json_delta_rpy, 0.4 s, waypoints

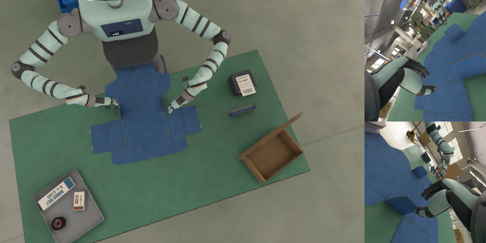R 460 -138 117, 18 18 -97, 9 98 20, 30, tips 13 18 104, 18 60 105, 4 60 105. L 536 165 109, 13 -24 -96, -44 86 -27, 30, tips 12 -18 104, 18 -61 105, 4 -61 105. Base. Camera 891 132 1259, -24 5 -97, 21 98 0

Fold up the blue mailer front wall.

{"right": {"position": {"x": -2.1, "y": 7.1, "z": -16.1}, "rotation": {"roll": -7.7, "pitch": -5.7, "yaw": 3.7}, "thumb": {"thumb_x": -0.2, "thumb_y": -0.4, "thumb_z": -0.1}, "index": {"index_x": 0.0, "index_y": 0.2, "index_z": 0.0}, "middle": {"middle_x": 0.0, "middle_y": -0.1, "middle_z": 0.0}}, "left": {"position": {"x": 77.6, "y": 7.9, "z": -17.4}, "rotation": {"roll": 4.6, "pitch": 0.7, "yaw": 16.8}, "thumb": {"thumb_x": 0.4, "thumb_y": 0.2, "thumb_z": -0.1}, "index": {"index_x": -0.1, "index_y": 0.3, "index_z": 0.1}, "middle": {"middle_x": 0.0, "middle_y": 0.5, "middle_z": 0.0}}, "base": {"forward": 0.2, "left": -0.8, "turn_left": 0.0}}
